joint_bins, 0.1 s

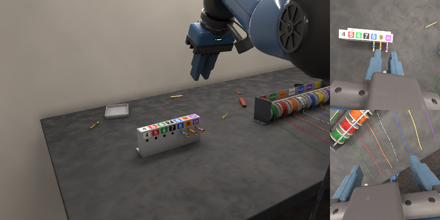R joints -13 13 101 0 -114 13, 491 -120 205, 0 0 -100, 0 -100 0, 94. L joints 4 -23 133 -10 -84 17, 376 273 208, 42 20 -88, 38 -92 -2, 17. Torso joints 816. Base. Camera -264 362 350, 94 0 -34, -2 -100 -5

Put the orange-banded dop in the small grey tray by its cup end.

128 128 128 128 128 128 255 125 120 130 123 138 139 38 128 128 128 128
